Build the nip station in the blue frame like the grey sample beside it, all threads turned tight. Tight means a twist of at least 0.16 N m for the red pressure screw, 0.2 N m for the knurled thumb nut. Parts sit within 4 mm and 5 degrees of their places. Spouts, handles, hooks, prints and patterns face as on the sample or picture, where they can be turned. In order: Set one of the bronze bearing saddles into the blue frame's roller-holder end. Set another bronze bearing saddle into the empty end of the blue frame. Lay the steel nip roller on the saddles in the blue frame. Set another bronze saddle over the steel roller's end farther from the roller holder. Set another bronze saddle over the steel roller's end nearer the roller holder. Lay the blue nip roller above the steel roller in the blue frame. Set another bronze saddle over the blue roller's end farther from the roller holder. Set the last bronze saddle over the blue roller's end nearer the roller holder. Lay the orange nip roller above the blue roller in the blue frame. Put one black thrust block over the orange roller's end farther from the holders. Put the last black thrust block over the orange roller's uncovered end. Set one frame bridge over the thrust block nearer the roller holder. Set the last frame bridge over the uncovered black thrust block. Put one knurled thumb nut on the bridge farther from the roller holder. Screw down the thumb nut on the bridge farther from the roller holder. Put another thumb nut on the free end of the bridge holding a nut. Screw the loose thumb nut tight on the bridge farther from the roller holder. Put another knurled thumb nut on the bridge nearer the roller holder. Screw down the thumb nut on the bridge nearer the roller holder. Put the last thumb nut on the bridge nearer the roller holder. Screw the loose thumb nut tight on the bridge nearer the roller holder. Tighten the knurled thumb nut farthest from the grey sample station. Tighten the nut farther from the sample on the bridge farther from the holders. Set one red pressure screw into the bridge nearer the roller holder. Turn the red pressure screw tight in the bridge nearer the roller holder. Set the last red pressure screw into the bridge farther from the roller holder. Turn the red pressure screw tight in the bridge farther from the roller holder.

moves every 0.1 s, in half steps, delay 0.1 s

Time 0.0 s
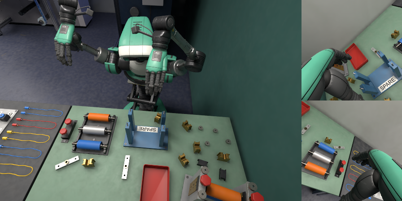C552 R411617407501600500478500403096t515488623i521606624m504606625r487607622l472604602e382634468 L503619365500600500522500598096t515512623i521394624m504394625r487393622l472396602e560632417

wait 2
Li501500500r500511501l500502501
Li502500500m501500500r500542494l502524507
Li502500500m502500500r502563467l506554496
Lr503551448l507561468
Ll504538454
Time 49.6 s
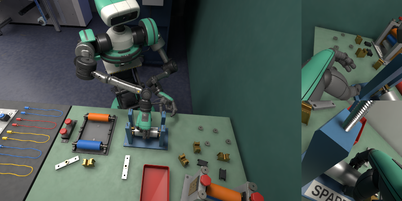C552 R496699349497600500492500400040t516520624i524576626m506576625r490543556l478542551e421632402 L526692374493550414400502509038t515479624i523427625m507427625r490460566l479461560e541700487

R500468503m500501500 L561512460504498501500i500498500e513478485
R500444503502500501500t500499500i500502500m500502500 L580516450506496500500e511476478
R497430503t500497500i500503500m500504500r500500501l500500501 L588520444507496501500e509476471
R500410500t500491500i500508500m500509500r500498503l501498503 L591520441507498501500e507474467
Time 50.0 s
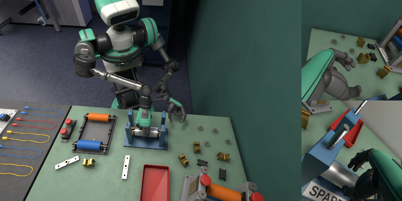C552 R496690349497600500492500400044t515518624i524577626m506577625r490543556l478542551e420629403 L542695364495554416400501507043t515482624i524424625m507424625r490460566l479461560e543696484

R500400500t500491500r500498506l501497504 L588518441507498501500e503470463
R499394502500502500500t500494500i500504500m500504500r500499504l500499504 L583516447506496500500e499468462
R489398498500500497500r500500502l500500503 L573514455506496500500
R456422483499498489500m500499500r500500502l500500503 L550510467
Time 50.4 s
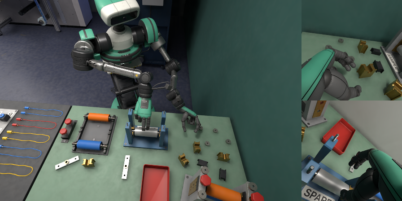C552 R496668349497600500491500400059t515510624i524584626m506585625r490541561l478540556e420621405 L560700352496558418400500505043t515482624i524424625m507424625r490460566l479461560e544690476

R421448466498496477500e393480489 L531504479
R401464459499496470500r500500502 L511502491
R396470458501496469500r500500502l501500501
R396480458501494469500r500500502l501500501
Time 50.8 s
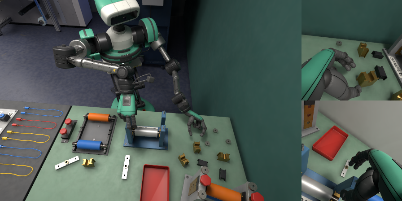C552 R479657342514599499494500400059t515509624i524584626m506584625r490541563l478539558e401617404 L566701348496558419400500504043t515482624i524424625m507424625r490460566l479461560e543686472

R399490458499494470500r500500502l501500501 L502498501
R399504458499496470500e394538519
R399518458501496469500r500499501e404538525
R402530458501496469500
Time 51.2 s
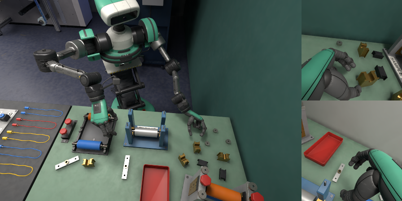C552 R458656333537593499498500400059t515509624i524584626m506584625r490541565l479539559e375624406 L566701348497559419400500504043t515482624i524424625m507424625r490460566l479461560e543686472

R403538459501496472500
R405544460501496472500
R409550461501494472500
R412556464501494472500
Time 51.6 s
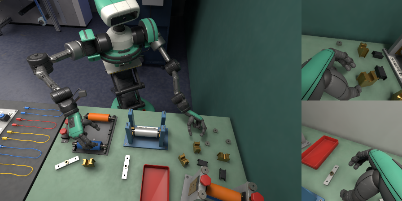C552 R438664324556583501501500400059t515509624i524584626m506584625r490540566l479539559e358635412 L566701348497558419400500504043t515482624i524424625m507424625r490460566l479461560e543687472

R414560462502496473500
R415562464502496473500e484530513
R418562466501496474500
R425556470500498476500
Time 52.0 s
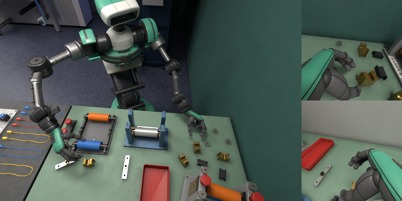C552 R420676316572569504505501400059t515509624i524584626m506584625r490540566l479539559e352643416 L566701348497558419400500504043t515482624i524424625m507424625r490460566l479461560e543687472

R440550475501498480500
R458536482500498487500
R475522489499498492500
R488510495
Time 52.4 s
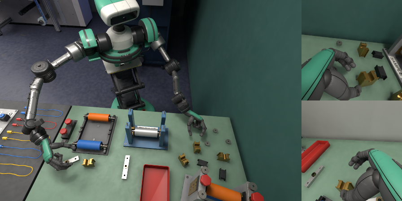C552 R408686311580560505506500400059t515509624i524584626m506584625r490540566l479539559e354650415 L566701348497559419400500504043t515482624i524424625m507424625r490460566l479461560e543686472

hold
R502498501500500500500
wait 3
R500500500
R501502498
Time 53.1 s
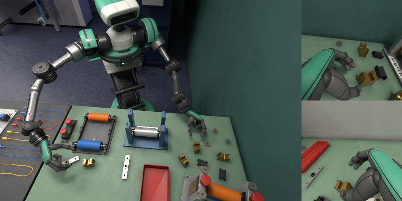C552 R407686310581559505506500400059t515509624i524584626m506584625r490540566l479539559e355651414 L566701348497558419400500504043t515482624i524424625m507424625r490460566l479461560e543686472

hold
R502500501
hold
hold
L502504494
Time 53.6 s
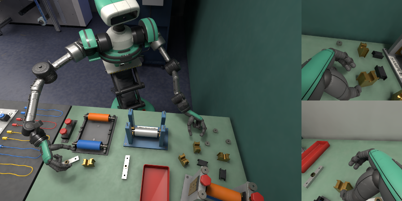C552 R407687310581559505506500400059t515509624i524584626m506584625r490540566l479539559e355651414 L566701348497558419400500504043t515482624i524424625m507424625r490460566l479461560e543686472

L503510487
L501516477
L499520470502502501500
L498522469
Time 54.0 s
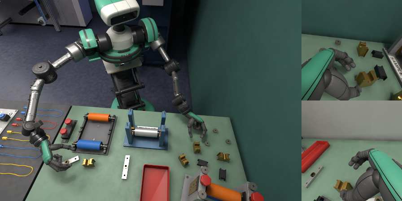C552 R407687310581559505506500400059t515509624i524584626m506584625r490540566l479539559e355651414 L567703345497559419400500504043t515482624i524424625m507424625r490460566l479461560e541685469

L498522472t500497500i500503500m500503500
L498516477t501496500i500502500m500502500
L499510486t501485498i499507499m499507499r500499498l500499498
L501504493t500499500i500501500m500501500r500499500l500499500
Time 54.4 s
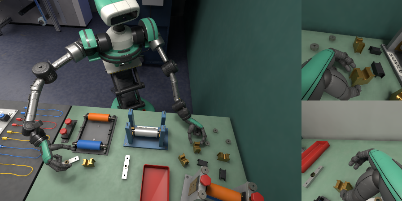C552 R407687310581559505506500400059t515509624i524584626m506584625r490540566l479539559e355651414 L567708339496559419400499505039t515480624i524426625m507426625r490460566l479461560e536682463

Lt501490498i499506499m500506499r500500499l500500499
Lt500506501i500499500m500499500r500500501l500500501
L499498502t500502501i500501500m500501500
Lt499505501i501505501m500505501r500500501
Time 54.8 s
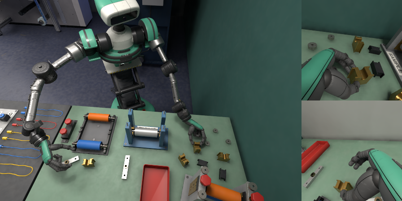C552 R407687310581559505506500400059t515509624i524584626m506584625r490540566l479539559e355651414 L567708338496559419400500505027t516472623i523431625m506431624r490460565l478461559e535681462

Lt500501501i501505501m500505501
Lt500491498i500502499m500503499r500500499l501500499
Lt502479494i499506497m500506496r500500497l501500498
Lt503469489i498511496m499511495l501500497
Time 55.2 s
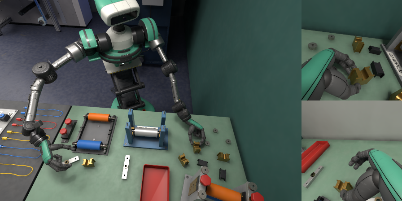C552 R407687310581559505506500400059t515509624i524584626m506584625r490540566l479539559e355651414 L567708338496559419400500505026t515475624i524434625m506434625r490460566l479461559e535681462

Lt503471489i498513496m499513494r500500497
Li498515495m499515494r500500497l500500498
Lt504472489m500516494l500500498
Lr500500497l500500498
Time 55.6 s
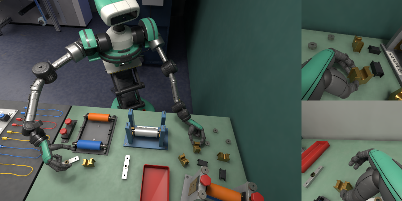C552 R407687310581559505506500400059t515509624i524584626m506584625r490540566l479539559e355651414 L566708338496559419400500505021t515470623i523434624m506433624r490460562l479460556e535682462

Li498515496l501499498
L500496500r500499497l501499498
L500486500
L499474502t504471488m499514494r500499498l500500498
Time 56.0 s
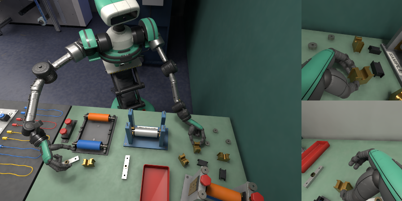C552 R407687310581559505506500400059t515509624i524584626m506584625r490540566l479539559e355651414 L567708338496559419400500505021t515470624i523434625m507434624r490459559l479460554e535681462

L493460508500502500500
L488450514
L486442517498504499500r499499499l500499499e524498515
L483436520500506500500e528496516
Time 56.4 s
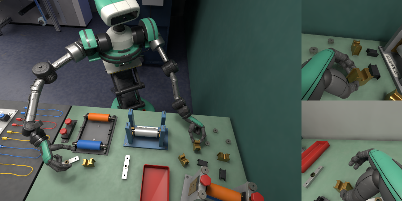C552 R407687310581559505506500400059t515509624i524584626m506584625r490540566l479539559e355651414 L565701339495559420400499506021t515470623i523434625m507434624r490459557l479460552e537682464

L479420527500506500500e527496518
L473408532499508502500e527494518
L467398535499510502500e525488514
L464396535500510500500e520484507
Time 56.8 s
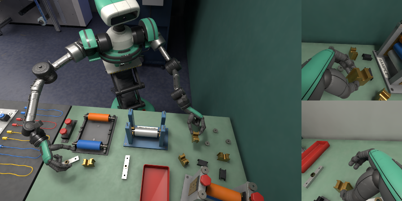C552 R407687310581559505506500400059t515509624i524584626m506584625r490540566l479539559e355651414 L560685344491559420401499510021t515470623i523434625m507434624r490458556l478459551e543681468

L456400533500508500500e513480498
L445406530499506502500e505480491
L431416525e493482481
L416428517496500502500e479484472
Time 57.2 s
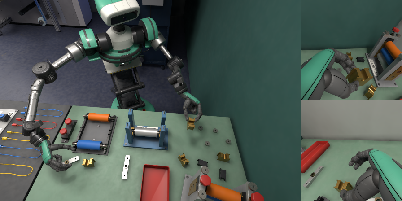C552 R407687310581559505506500400059t515509624i524584626m506584625r490540566l479539559e355651414 L551665352487560421401499516021t515470623i523434625m507434624r490458556l478459551e546677468

L403450509496494502500e466488466
L397468500496492502500e455490461
L403484499494492500500e455496466
L420492497494494500500e461498474
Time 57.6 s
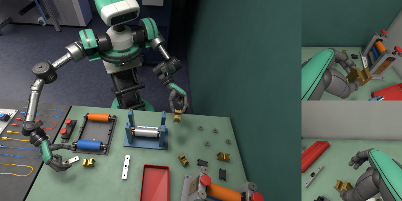C552 R407687310581559505506500400059t515509624i524584626m506584625r490540566l479539559e355651414 L534655354488558419401498513021t515470623i523434625m507434624r490458556l478459551e539674461

L448504500497496500500
L470508501
L489506501
L497500500499500502500
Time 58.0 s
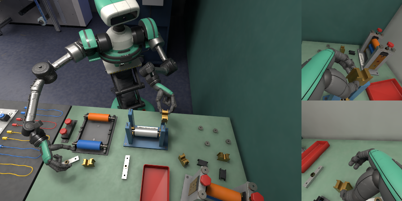C552 R407687310581559505506500400059t515509624i524584626m506584625r490540566l479539559e355651414 L518655353492556417400499509021t515470623i523434625m507434624r490458556l478459551e533675457

hold
hold
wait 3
L499496504
hold
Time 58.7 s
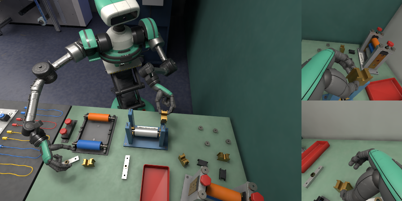C552 R407687310581559505506500400059t515509624i524584626m506584625r490540566l479539559e355651414 L518655353491555417400498509021t515470623i523434625m507434624r490458556l478459551e533675457

hold
hold
L500498503496500499500
L500498503490498499500
L502500504483498501500
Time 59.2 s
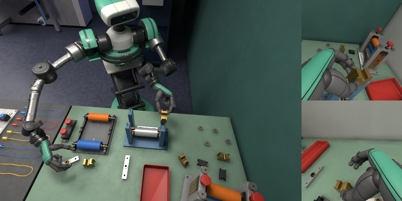C552 R407687310581559505506500400059t515509624i524584626m506584625r490540566l479539559e355651414 L518655353491555417400498509021t515470623i523434625m507434624r490458556l478459551e533675457

L502500504479500500500
L502500504482500500500
L500498503487498500500
hold
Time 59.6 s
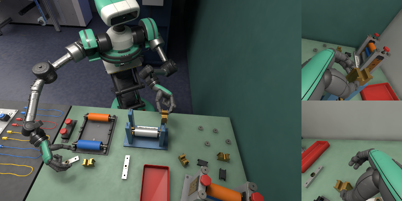C552 R407687310581559505506500400059t515509624i524584626m506584625r490540566l479539559e355651414 L518655354492544410400499509021t515470623i523434625m507434624r490458556l478459551e534679460

L499498502497500500500
hold
L500496503
L500496503
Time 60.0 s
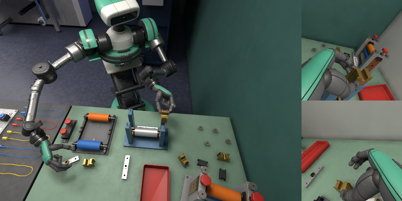C552 R407687310581559505506500400059t515509624i524584626m506584625r490540566l479539559e355651414 L518655353492541409400500508021t515470623i523434625m507434624r490458556l478459551e534680461

hold
L499500502
L499504502499500502500
L500508503
L500510503497502500500
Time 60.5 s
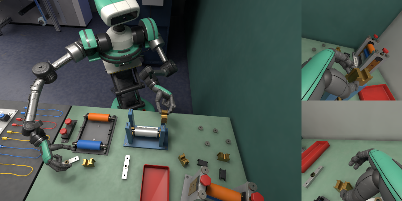C552 R407687310581559505506500400059t515509624i524584626m506584625r490540566l479539559e355651414 L518656353492541409400499508021t515470623i523434625m507434624r490458556l478459551e534681461

L500508503
L499508502
L499508502
L499510502e505500504
